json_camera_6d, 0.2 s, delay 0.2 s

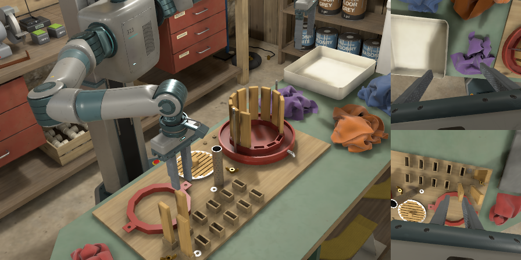R -36 134 1135, 8 80 59, -69 47 -55, 34. L 427 -359 1663, 8 81 58, -51 54 -68, 128. Base. Camera 967, -9 -81 -58
{"right": {"position": [-0.036, 0.134, 1.135], "rotation": [0.723, 0.358, -0.591, -0.686, 0.474, -0.552], "gripper": 0.034}, "left": {"position": [0.427, -0.359, 1.663], "rotation": [0.858, 0.237, -0.455, -0.506, 0.536, -0.676], "gripper": 0.128}, "base": [0.000, 0.000, 0.000]}

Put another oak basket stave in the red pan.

{"right": {"position": [-0.039, 0.199, 1.163], "rotation": [0.701, 0.364, -0.613, -0.708, 0.459, -0.537], "gripper": 0.034}, "left": {"position": [0.427, -0.359, 1.663], "rotation": [0.858, 0.238, -0.455, -0.506, 0.535, -0.676], "gripper": 0.128}, "base": [0.000, 0.000, 0.000]}
